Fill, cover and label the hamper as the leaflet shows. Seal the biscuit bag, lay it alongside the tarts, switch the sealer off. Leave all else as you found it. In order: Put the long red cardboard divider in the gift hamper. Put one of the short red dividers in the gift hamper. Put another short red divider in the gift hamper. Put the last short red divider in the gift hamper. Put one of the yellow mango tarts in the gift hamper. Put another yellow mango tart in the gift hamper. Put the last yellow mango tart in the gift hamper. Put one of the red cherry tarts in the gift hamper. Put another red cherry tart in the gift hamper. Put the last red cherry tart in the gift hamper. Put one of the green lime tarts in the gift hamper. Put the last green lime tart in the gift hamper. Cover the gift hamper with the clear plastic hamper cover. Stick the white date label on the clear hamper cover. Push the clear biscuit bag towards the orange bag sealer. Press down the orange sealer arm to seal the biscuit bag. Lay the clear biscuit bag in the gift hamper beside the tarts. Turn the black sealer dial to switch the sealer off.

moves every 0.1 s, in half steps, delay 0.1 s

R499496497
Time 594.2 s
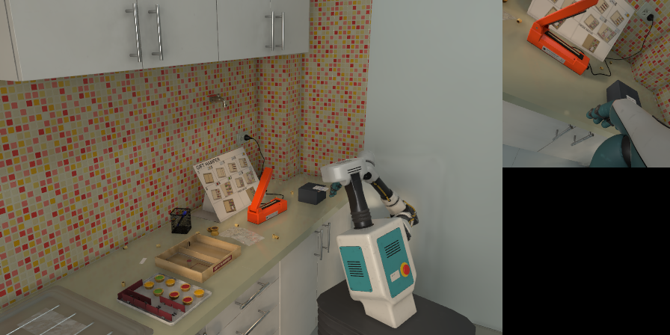C517 R603679712500600500434500576096t515488623i521606624m504606625r487607622l472604602e668695689

hold
Ri501500500r500489501l500498501
Ri502500500m501500500r500458494l502476507
Ri502500500m502500500r502437467l506446496
Rr503450448l507440468
Rl505463455
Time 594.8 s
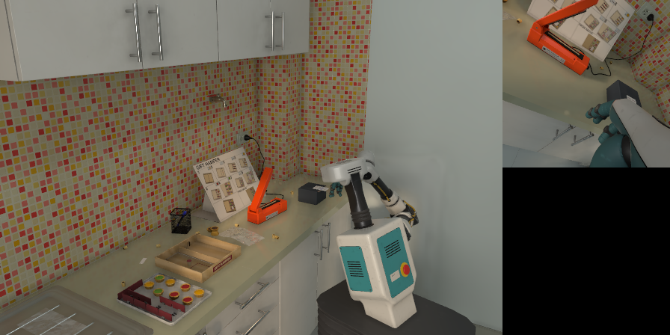C517 R603679712500600500434500576096t515488623i523605624m505606625r489549601l476561605e668695689

Rl501490465
Rl500500486
Rr500501495l500501494
R499492497
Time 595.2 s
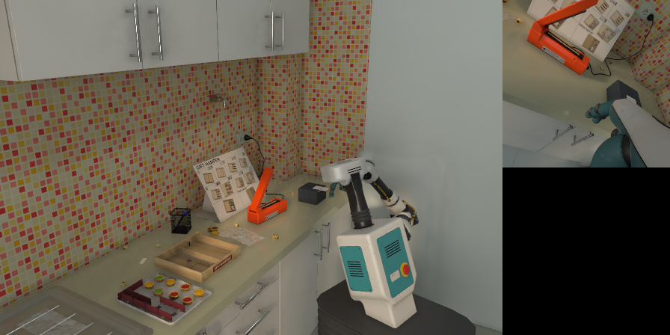C517 R603679712500600500434500576096t515488623i523606624m506606625r490539570l478538562e668695689

R499486496e503492497
R501478496502500501500e509482493
R505466493e512472489
R506452489503500503500e508464490
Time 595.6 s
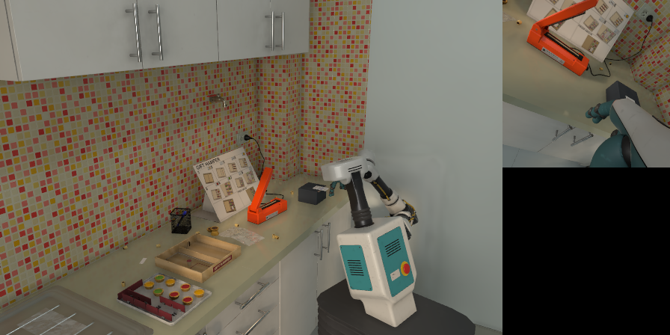C517 R603677712500600501435499576096t515488623i523606624m506606625r490540566l479539560e668692688

R507428486504500506500e510448491
R510414482506500506500e510438489
R514402479508500507500e506432489
R516396478509500505500e508430490
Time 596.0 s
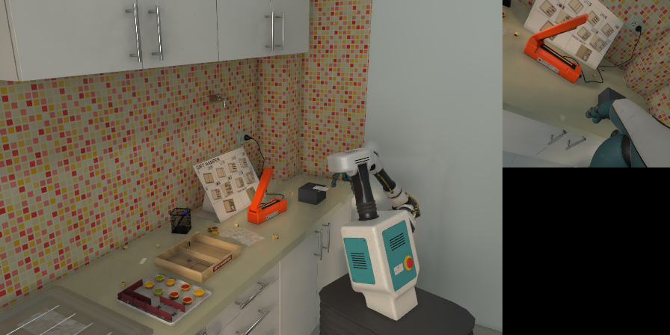C517 R605662709496600504435494575096t515488623i523606624m506606625r490540566l479539560e669680686

R516396478508500507500e510428489
R514404479507500505500e515430486
R512412479507500505500e515434486
R514410479507500505500e515432486
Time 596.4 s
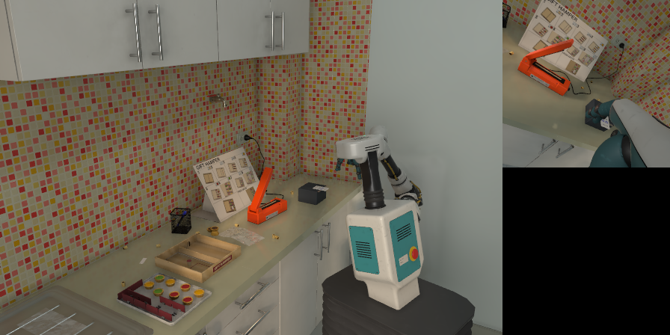C517 R609643706491599509435487575096t515488623i523606624m506606625r490540566l479539560e670666685

R511412481507500505500e517434487
R511418481505500504500e517436487
R511416481505502504500e517436487
R511416481505502504500e517436487
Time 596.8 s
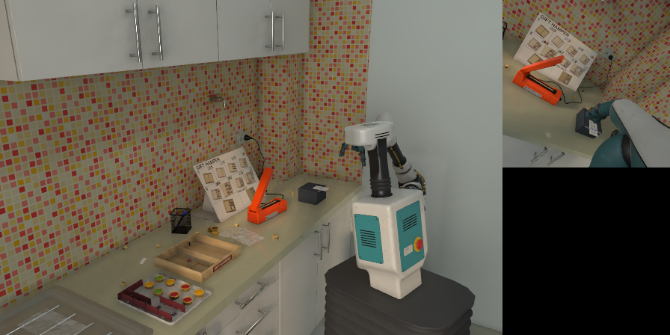C517 R612627702487598514435481574096t515488623i523606624m506606625r490540566l479539560e671653683

R510422482505500504500e517440487
R508424482506500502500e517440487
R510424484506500502500e517440487
R510424482503500503500e517440487
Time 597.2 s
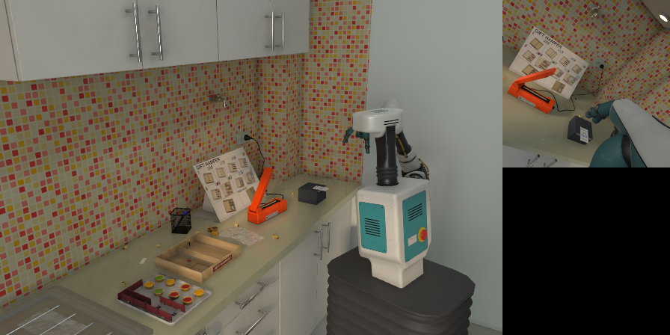C517 R614612699484597518436476573096t515488623i523606624m506606625r490540566l479539560e673640681

R510422484503502503500e517438487
R508424482504502501500e517440487
R508424484504500501500e517440489
R508426484504500501500e517440489
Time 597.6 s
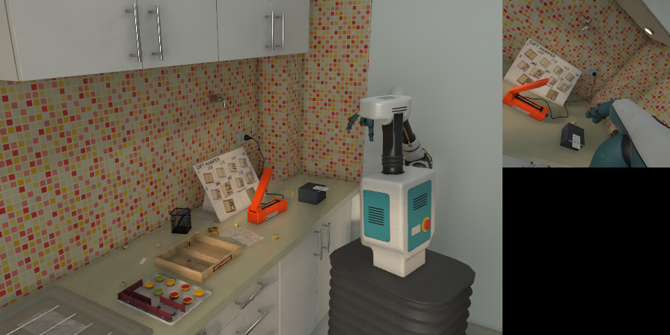C517 R616598697481596520437472572096t515488623i523606624m506606625r490540566l479539560e674628679

R507428486504502501500e517442489
R505430487e517444489
R505432487502502501500e517444489
R504434489e517444489
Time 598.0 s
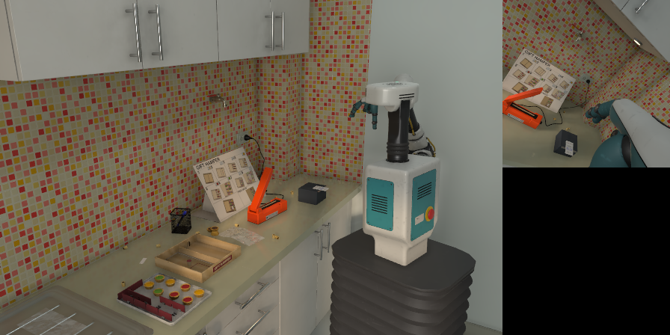C517 R618584695479595523437469572096t515488623i523606624m506606625r490540566l479539560e675617678

R504432489502502501500e517444489
R504432489e516444491
R503432491503500499500e516444491
R503436491503500499500e516446491
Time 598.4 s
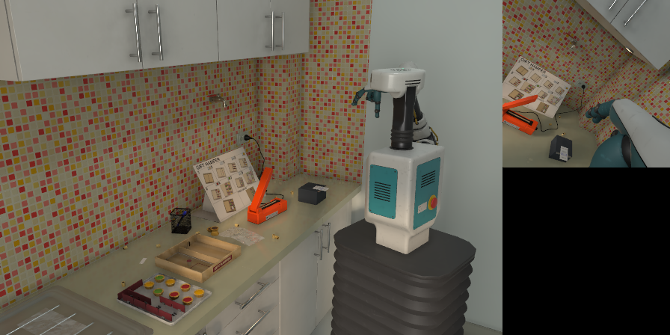C517 R620572693477594524438467571096t515488623i523606624m506606625r490540566l479539560e676606677

R501438492e516446491
R501438492e515446493
R500440494500502500500e515448493
R498442495e515448493
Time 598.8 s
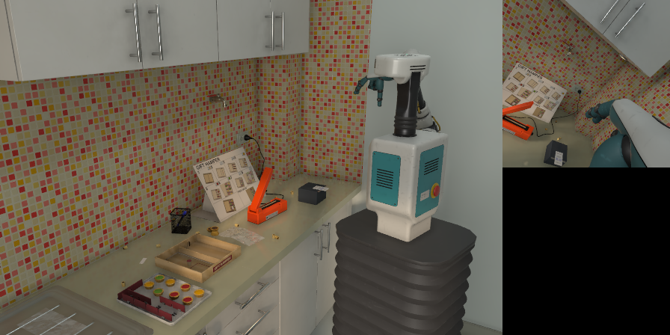C517 R621560692477594525438466570096t515488623i523606624m506606625r490540566l479539560e676595676

R498448495501502498500e515450493
R498456495e528452486
R497464497e527462488
R495472496e520474490
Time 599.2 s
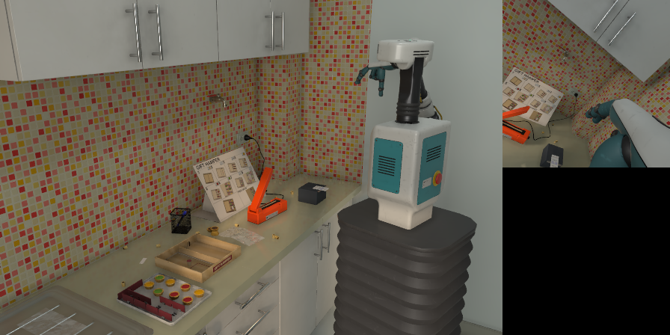C517 R622551691478594526439466571096t515488623i523606624m506606625r490540566l479539560e678586675

R494480498e512488496
R496488499e510496497
Re508500496
hold
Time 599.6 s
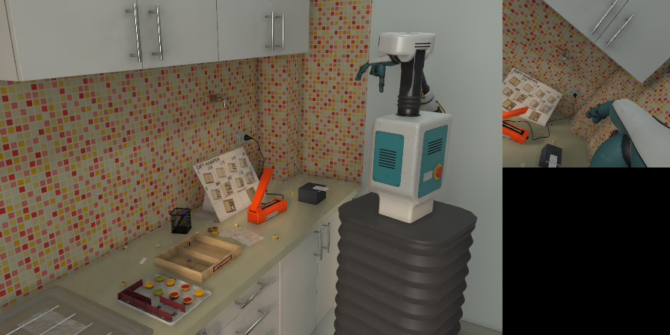C517 R621549691478594526439466571096t515488623i523606624m506606625r490540566l479539560e679584675

hold
hold
hold
B502504504
B504511510
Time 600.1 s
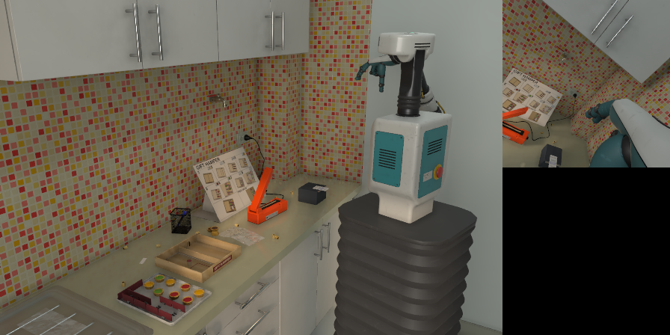C517 R621549691477594526438466571096t515488623i523606624m506606625r490540566l479539560e678584675

B508520519
B511529527
B514538535
B516545542
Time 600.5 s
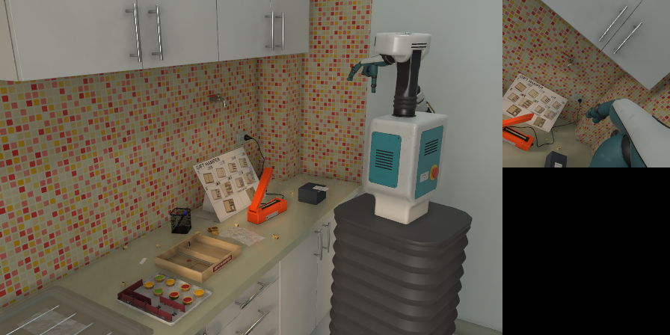C517 R605549688475594524434465567096t515488623i523606624m506606625r490540566l479539560e656584676

B519552548
B520558553
R496494499500500500500 B521562557
B522566561
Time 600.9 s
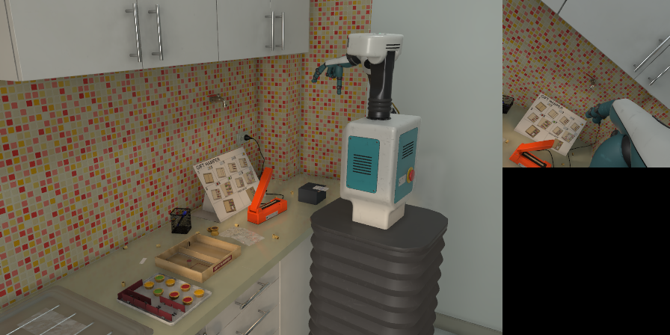C517 R565549676473594521425466557096t515488623i523606624m506606625r490540566l479539560e618584670

B523567563
Re504500499 B523569565
B523568563
B522567562
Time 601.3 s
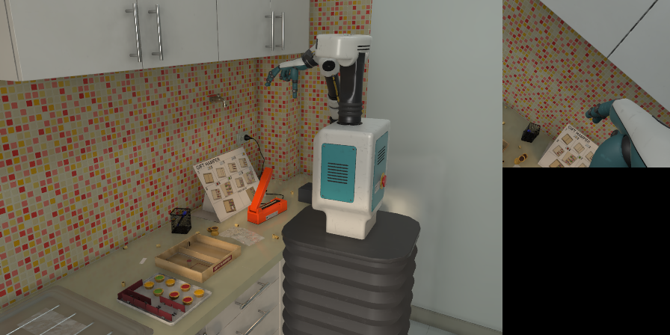C517 R519549653469594515416466542096t515488623i523606624m506606625r490540566l479539560e572584657

B522564559
B520559555
B519553550
B517547544
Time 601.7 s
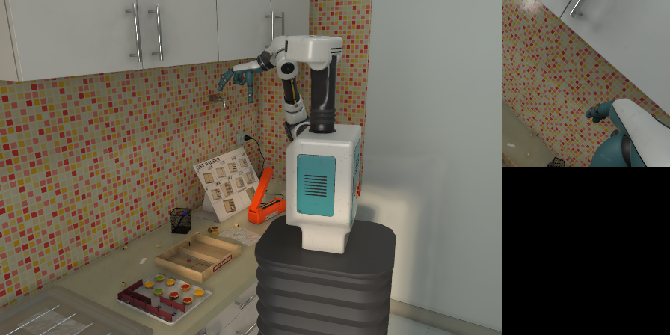C517 R480549624467594510410466527096t515488623i523606624m506606625r490540566l479539560e535584639

B514539537
B511532530
B509523522
B506514513
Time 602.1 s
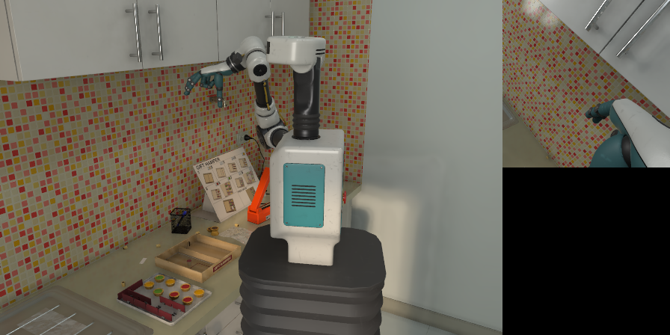C517 R459548604466594507408466518096t515488623i523606624m506606625r490540566l479539560e516584626

hold
hold
hold
hold
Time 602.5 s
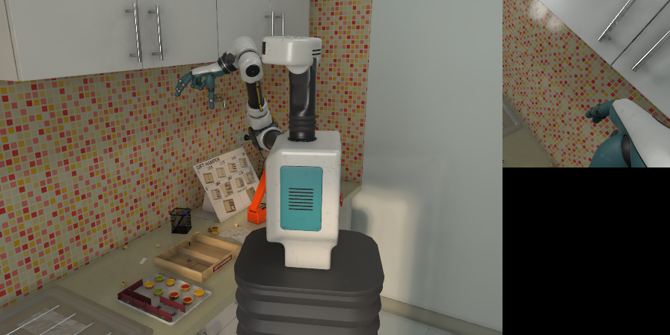C517 R457549602466594506408465517096t515488623i523606624m506606625r490540566l479539560e513584625

hold
hold
hold
hold
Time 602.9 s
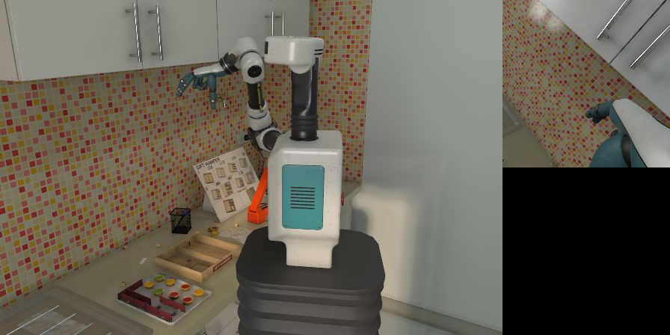C517 R457549601466594506408465517096t515488623i523606624m506606625r490540566l479539560e512584624

hold
hold
hold
R484512484501492498500t500506501i500491501m500493500
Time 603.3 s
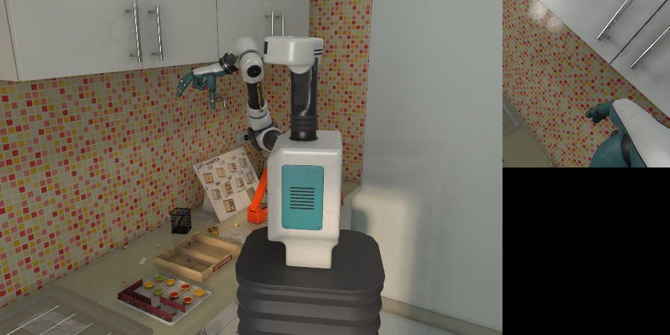C517 R457549602466594506408465517096t515488623i523606624m506606625r490540566l479539560e512584625

R467530474501484498500t500512501i500485501m500488500
R449550463501476496500t500514501i501487500m500488500
R441562456503470497500t500513500i501489500m500488500
R435576450503466497500t500513500i500488500m500488500
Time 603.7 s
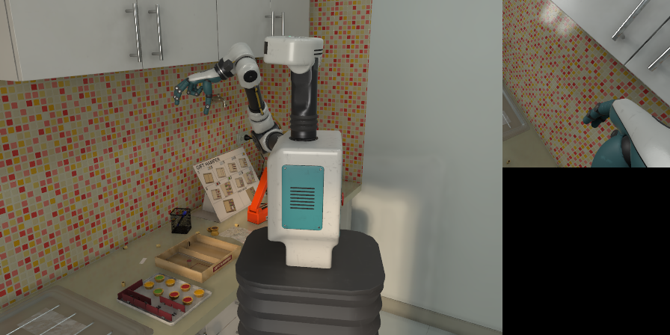C517 R451556597467594502406467505076t515501624i524590625m506594625r490540566l479539560e515590625

R435582450501466496500t500513500i500487500m500488500
R439588449501466496500t500512500i500488500m500488500
R445592451501468496500t500510500i500488500m501488500
R453596452501470496500t500509500i500488500m501488500
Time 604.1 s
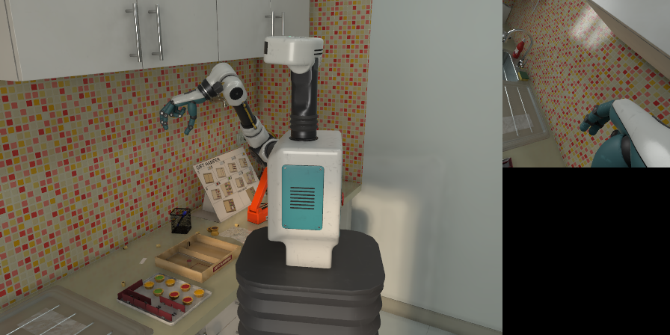C517 R439574588470595496406470482045t515516624i524575625m506578625r490540566l479539560e512603621

R459598454501470496500t500509500i500488500m500488500
R466600457503472497500t500510500i500495500m500488500
R470604458503472497500t500510500i500495500m500494500
R476604458503474497500t500504500m500496500
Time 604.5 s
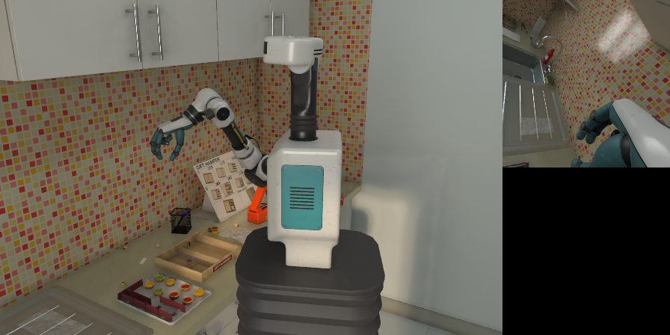C517 R431595579474596492411473464020t515528625i524563626m506563626r490540566l479539560e509620611

R478606459501474496500t500504500i500498500
R481608457501474496500t500506498i499496499m500495498r500500499l500500499
R483608458501476496500t500502500i499500500m500499500r500501500l501500500
R487608459503476497500i500501500
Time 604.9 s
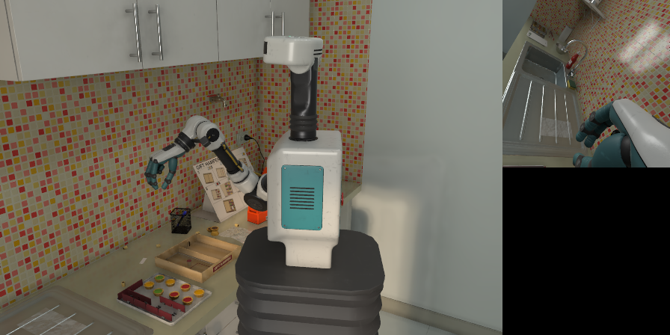C517 R427617571478597488419475448009t515535624i523559625m506559625r490540566l478539559e508637597

R487608459503478497500m500502501
R487608459501478498500
R488608460501480498500
R488608460503480499500r500499500
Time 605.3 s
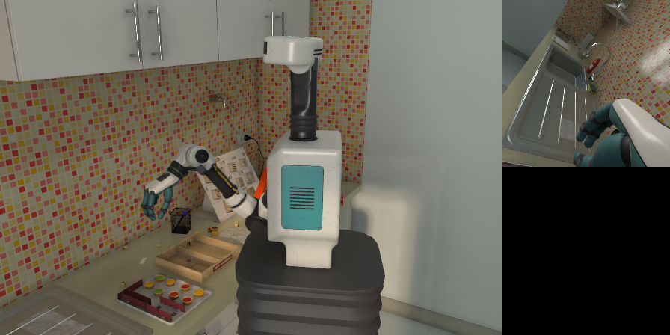C517 R424639564482597486427477435013t515533625i524561625m507560626r490541566l479539560e510649580

R488608460503482497500
R488608462503482497500
R486608466501484498500
R487608470501484498500
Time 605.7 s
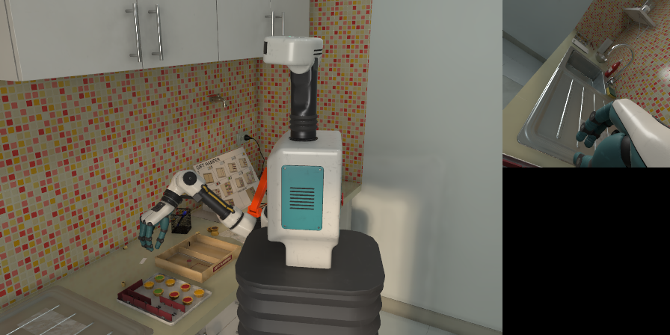C517 R422662556486598485436480426013t515533625i524561625m507561626r490540566l479539560e510655564

R490612473501486498500
R492606480503486499500
R494596485502490501500
R496574492502494501500
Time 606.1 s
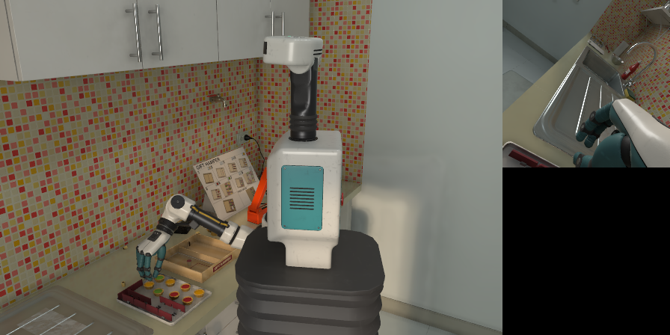C517 R420684552489598484443481420013t515533625i524561625m507561626r490540566l479539560e510657557

R499552496
R501526498
hold
hold
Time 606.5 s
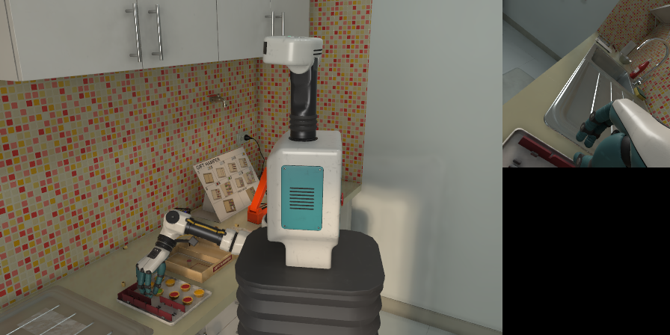C517 R420694551489598484445481419013t515533625i524561625m507561626r490540566l479539560e511657556

hold
R501498498500498500500
R501500496
R504510495500498500500
R506522494500496500500
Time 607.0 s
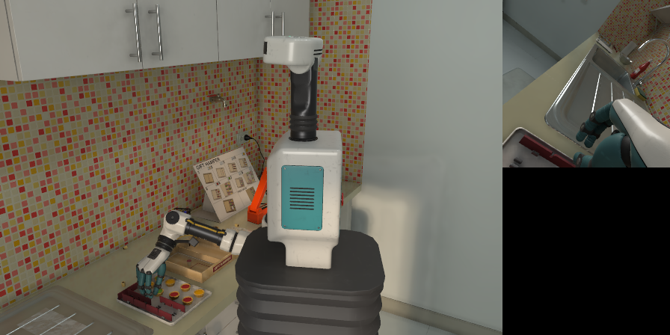C517 R420694551489598484445481418013t515533625i524561625m507561626r490540566l479539560e511657556

R508530494
R506532496
R503534497
R501532498
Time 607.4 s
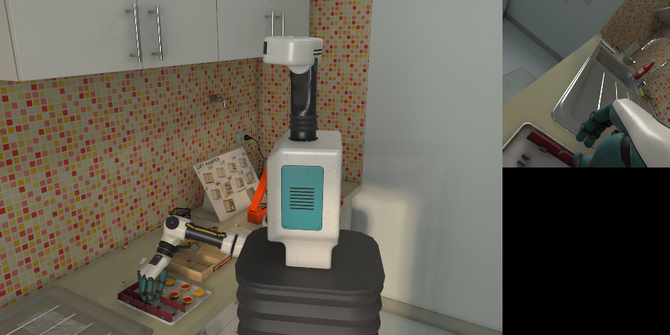C517 R421701551490598484447481418013t515533625i524561625m507561626r490540566l479539560e511657556

R501530498
R501526498
R501516498
hold
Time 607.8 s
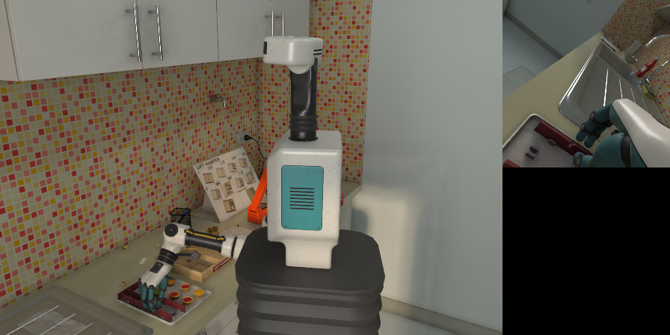C517 R421707551490598484447481418013t515533625i524561625m507561626r490540566l479539560e511657556

R501498498
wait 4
R501496496
hold
hold
R501496498
hold
hold
Rt500506500i500495500m500494500
hold
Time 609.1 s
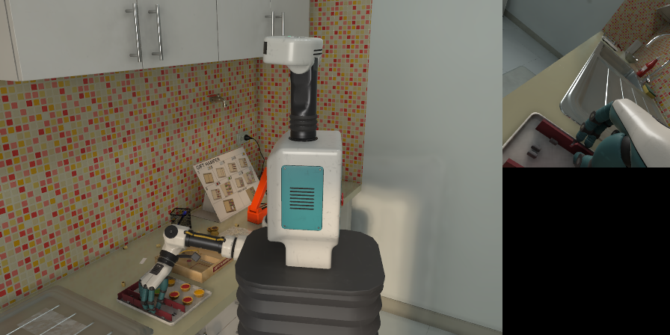C517 R421707550490598484447481418010t515534625i524560626m507559626r490540566l479539560e511657555

Rt500506500i500495500m500494500
Rt500505500i500494500m500494500
Rt500501500i500495500m500499500
Rt500505498i499499499m499498498r500500499
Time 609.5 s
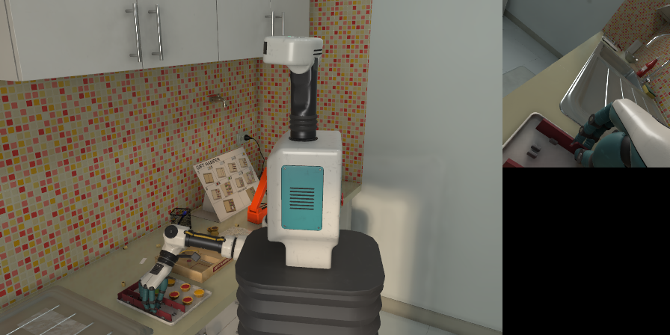C517 R421707550490598484447481418000t515538625i524554626m507554627r490540566l479539560e511657555

Rt501511496i499498498m499496497r500500498l500500498
Rt501515495i499497498m499495497r500500497
Rt501513495i499496498r500500497l500500497
Rt501512496i499495498m500494497r500500497
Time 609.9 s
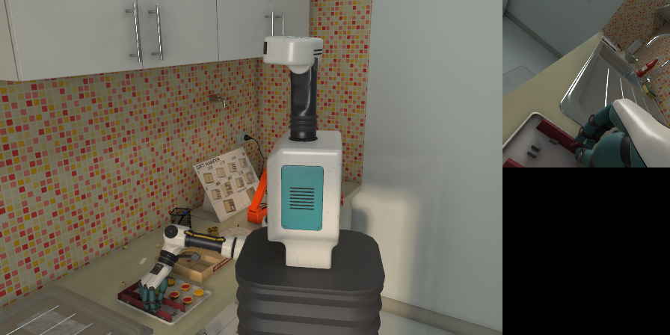C517 R421707550490598484447481418000t515540624i524554625m506554625r490540564l479539558e511657555

Rr500500497l501500498
R501494498r500500497l501501498
R501476498
R502456501r500500497l500500498
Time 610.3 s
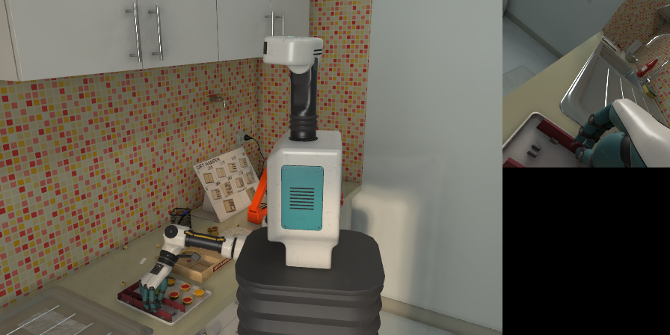C517 R421707550490598484447481418000t515540624i524554625m507554625r491540561l479540555e511657556

R507446515
R518450534503500499500r500501498l500500498
R532458562503500497500
R541464584503500497500
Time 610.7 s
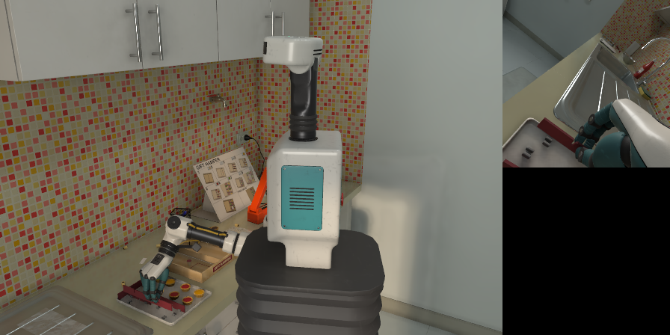C517 R424696557490598485447482417000t515540624i524554625m507554625r491540558l479540552e514657562

R545470596503500497500r499501499l500501499
R546474599503500497500
R546476599
R544480598503500499500r500501499l500501499
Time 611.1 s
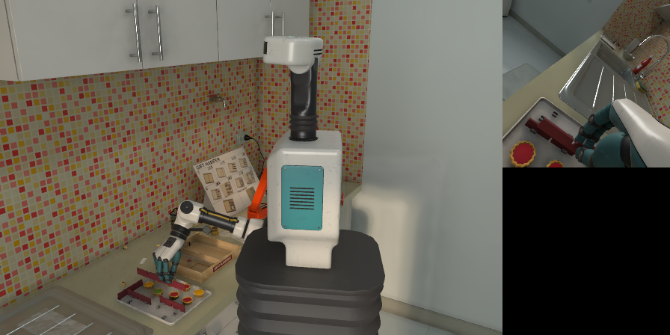C517 R432692575492599487446485417000t515540624i524554625m507554625r490541557l479541552e523651582

R544484600505500498500
R546488600
R546490600503502497500r500502499
R545492602503502497500
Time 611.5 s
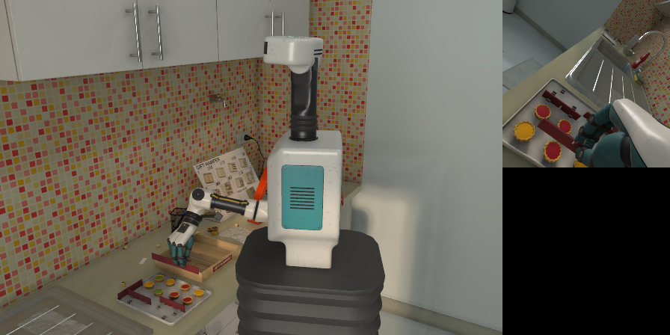C517 R441689595493599489446487417000t515540624i524554625m507554625r490542556l478542551e531641600

R543496602503500497500
R545500602503500497500
R543502602
R546502600504500499500
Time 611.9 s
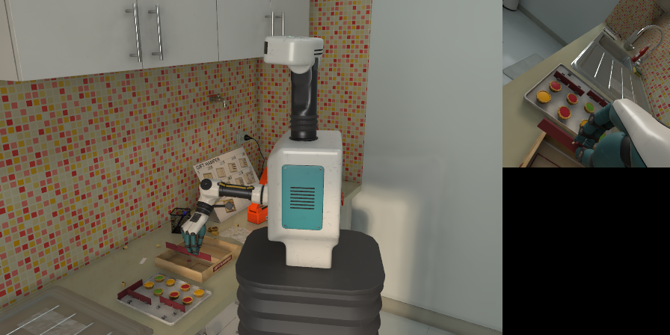C517 R451689618495600491445490417000t515540624i524554625m507554625r490543556l478542551e534630610

R546502600505500498500
R544502598
R542502593503500497500
R538504581
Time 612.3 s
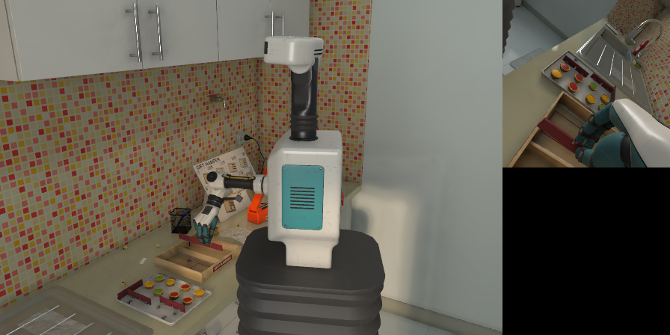C517 R459690636496600493445492417000t515540624i524554625m507554625r490543556l478542551e531625614

R525516549503500499500
R514524522503500499500
R506518502
R503506499
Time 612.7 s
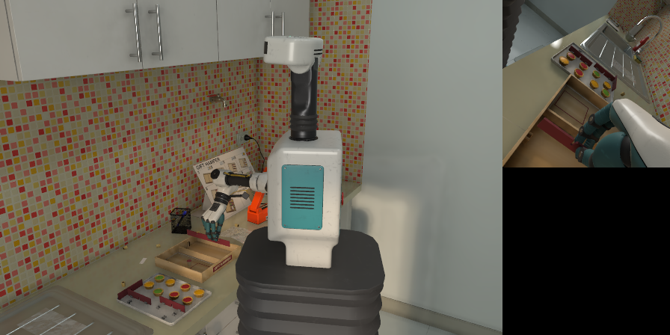C517 R464694646497600494445493417000t515540624i524554625m507554625r490543556l478542551e525625613

hold
hold
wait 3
R501494496
hold
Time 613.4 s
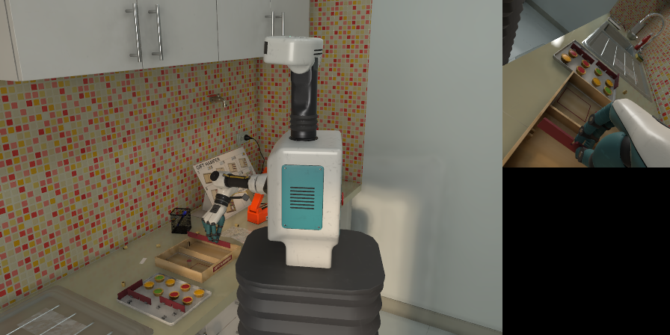C517 R464695646497600495445494417000t515540624i524554625m507554625r490543556l478542551e525625613

R501494496
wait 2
R502496494499500502500
R504498495499498504500
R506498496496498505500
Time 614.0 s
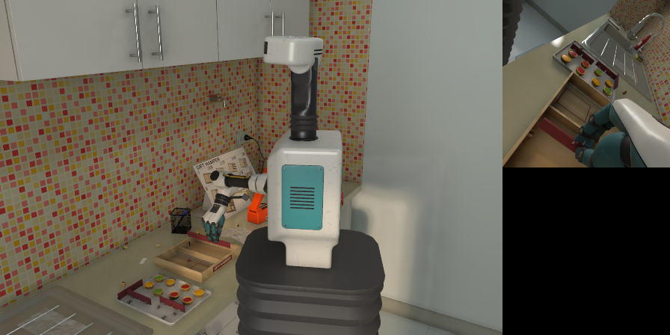C517 R464695646496600495445493417000t515540624i524554625m507554625r490543556l478542551e525625613

R506500496495498507500
R504502495495498507500
R501504496
R499506496
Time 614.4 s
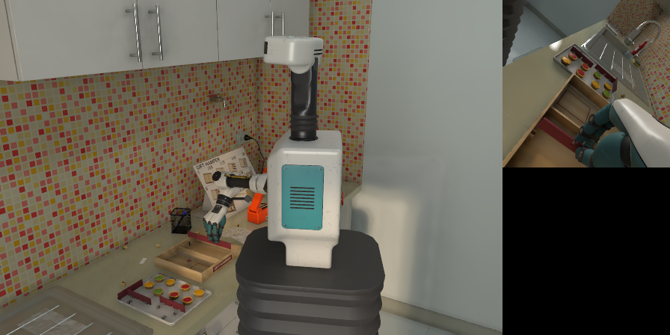C517 R464696646492599491447489416000t515540624i524554625m507554625r490543556l478542551e524625613

R501508496
R503508497
R503508497
R501508496
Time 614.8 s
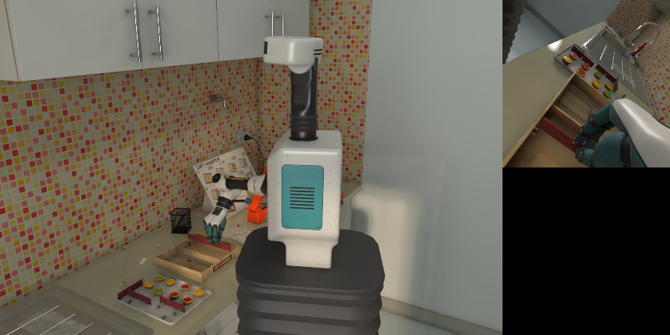C517 R464698646492599491447488416000t515540624i524554625m507554625r490543556l478542551e522625612

R502506494
hold
hold
hold
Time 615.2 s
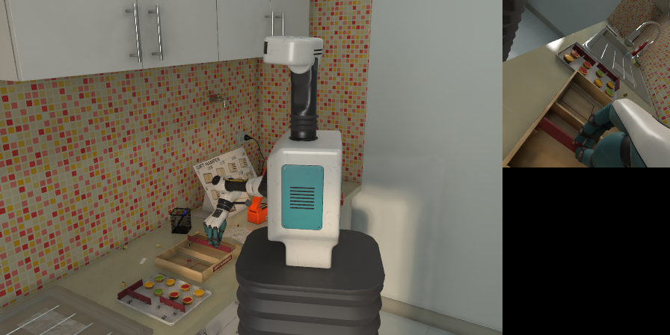C517 R464700646492599491447488416000t515540624i524554625m507554625r490543556l478542551e520626612

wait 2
R501494496
Re503506503
Re511512506
R501498496e513516506
Re505510504
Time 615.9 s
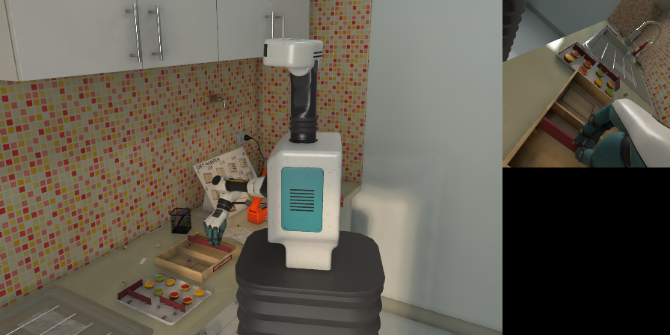C517 R464700646492599491447489416000t515540624i524554625m507554625r490543556l478542551e523628612

hold
hold
hold
hold
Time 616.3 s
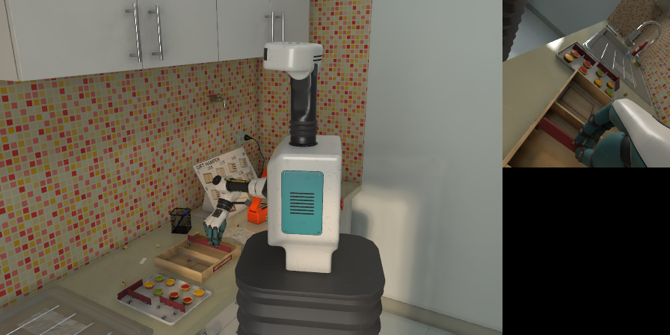C517 R464700646492599491447488416000t515540624i524554625m507554625r490543556l478542551e523628613

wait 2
R501500496
R501506496
R502508494
R502508494
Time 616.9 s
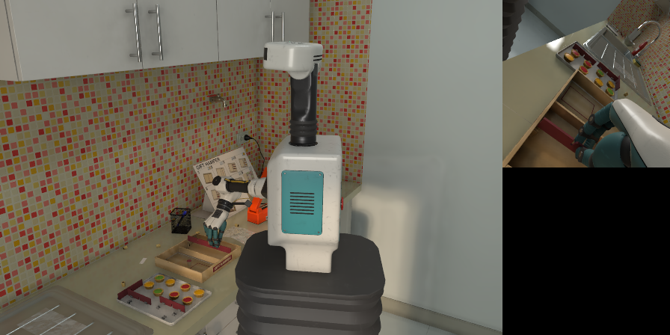C517 R464701646492599491447488416000t515540624i524554625m507554625r490543556l478542551e522628612

R501508496
R501508496
R501508496
R503508497
